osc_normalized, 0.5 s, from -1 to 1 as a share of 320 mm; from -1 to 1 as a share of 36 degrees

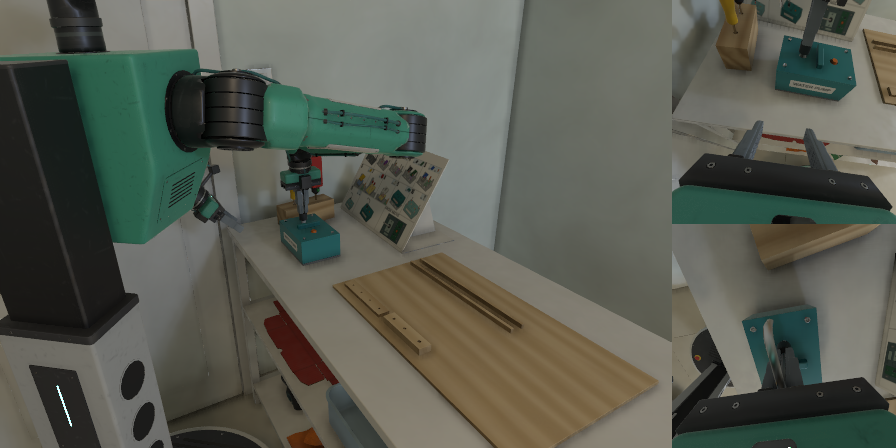R 561 -212 121, 0 0 -100, 61 -79 0, 6. L 454 -40 109, 43 -54 -72, -78 -62 -1, 60. Base. Camera -644 -571 610, 90 19 -40, 20 -98 -3

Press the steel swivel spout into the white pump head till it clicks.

[-0.001, -0.001, 0.008, 0.007, -0.007, 0.002, 0.64, 0.000, 0.000, 0.000, 0.000, 0.000, 0.000, -0.09, 0.000, 0.000, 0.000]
